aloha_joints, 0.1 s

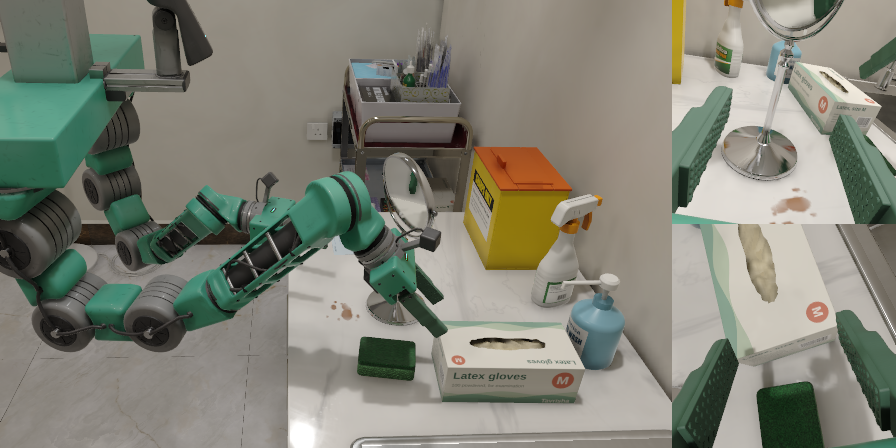R joints 14 17 69 50 146 116 -43, 645 -382 1049, 66 -10 -74, -14 -99 0, 70. L joints -48 -6 34 104 -23 -57 -137, 493 -140 1051, 94 -34 0, -34 -94 0, 70. Torso joints 129. Base. Camera 416 -1122 1647, 8 86 -51, 100 -7 4
[-0.836, -0.107, 0.601, 1.816, -0.400, -1.003, -2.394, 0.67, 0.248, 0.301, 1.200, 0.877, 2.540, 2.016, -0.744, 0.68, 0.129, 0.000, 0.000, 0.000]

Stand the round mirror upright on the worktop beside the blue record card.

done
